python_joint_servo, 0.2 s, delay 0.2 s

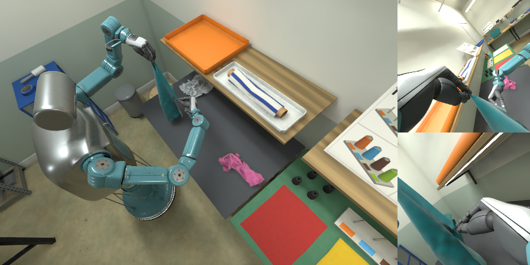R joints 62 33 -55 79 127 -46 12, 549 -28 260, -42 88 -22, 90 43 -1, 0, tips 15 44 125, 23 49 125, 6 49 126. L joints 88 22 -25 95 79 -89 1, 517 70 502, 21 -37 -90, -45 79 -43, 0, tips 14 -45 123, 22 -50 126, 4 -42 122. Torso joints 297. Base. Camera 307 -707 1073, 21 47 -86, 79 -60 -13
right.servo_j([1.082, 0.575, -0.955, 1.372, 2.224, -0.801, 0.206])
right.gripper.move(0.000)
right.move_thumb(0.015, 0.044, 0.125)
right.move_index(0.023, 0.049, 0.125)
right.move_middle(0.006, 0.049, 0.126)
left.servo_j([1.536, 0.382, -0.442, 1.657, 1.387, -1.550, 0.014])
left.gripper.move(0.000)
left.move_thumb(0.014, -0.045, 0.123)
left.move_index(0.022, -0.050, 0.126)
left.move_middle(0.004, -0.042, 0.122)
torso.move(0.297)
base.move(0.000, 0.000, 0.000)

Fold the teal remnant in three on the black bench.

right.servo_j([1.099, 0.779, -1.021, 1.622, 2.151, -0.607, 0.376])
right.move_thumb(0.018, 0.073, 0.112)
right.move_index(0.018, 0.029, 0.116)
right.move_middle(0.005, 0.039, 0.120)
left.servo_j([1.539, 0.382, -0.442, 1.656, 1.387, -1.551, 0.014])
left.move_thumb(0.018, -0.067, 0.112)
left.move_index(0.019, -0.031, 0.117)
left.move_middle(0.005, -0.038, 0.120)
